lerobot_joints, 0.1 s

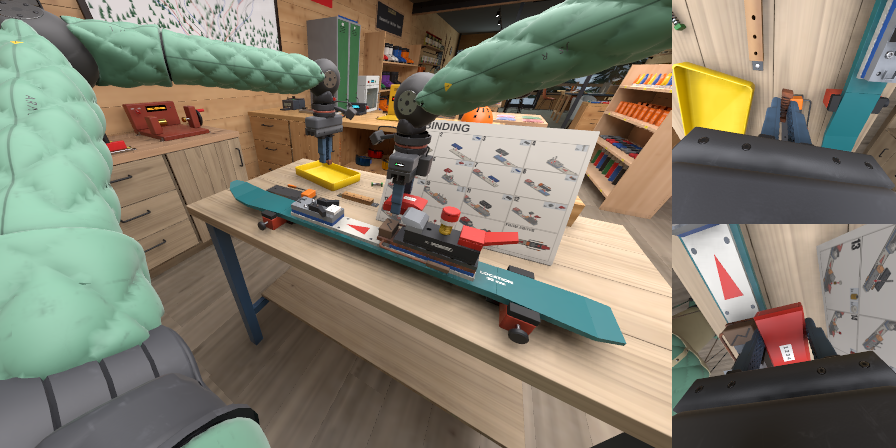R joints 134 8 -115 104 -49 68 -12, 606 175 977, 0 0 -100, 100 0 0, 55. L joints -29 124 35 104 119 -84 -69, 707 459 1009, -1 0 -100, -99 16 1, 11. Torso joints 445. Base. Camera 135 53 1224, 70 45 -55, 54 -84 0
{"right_j1.pos": 133.7, "right_j2.pos": 8.1, "right_j3.pos": -114.6, "right_j4.pos": 104.4, "right_j5.pos": -49.4, "right_j6.pos": 67.6, "right_j7.pos": -11.6, "right_grip.pos": 50, "left_j1.pos": -29.1, "left_j2.pos": 124.1, "left_j3.pos": 34.5, "left_j4.pos": 103.5, "left_j5.pos": 118.6, "left_j6.pos": -84.0, "left_j7.pos": -68.8, "left_grip.pos": 10, "t1.pos": 444.5, "forward.pos": 0.0, "left.pos": 0.0, "turn_left.pos": 0.0}

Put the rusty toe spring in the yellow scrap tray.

{"right_j1.pos": 133.7, "right_j2.pos": 8.1, "right_j3.pos": -114.6, "right_j4.pos": 104.4, "right_j5.pos": -49.3, "right_j6.pos": 67.6, "right_j7.pos": -11.6, "right_grip.pos": 41, "left_j1.pos": -33.9, "left_j2.pos": 126.9, "left_j3.pos": 35.7, "left_j4.pos": 96.7, "left_j5.pos": 118.4, "left_j6.pos": -82.4, "left_j7.pos": -75.2, "left_grip.pos": 0, "t1.pos": 444.5, "forward.pos": 0.0, "left.pos": 0.1, "turn_left.pos": 0.0}
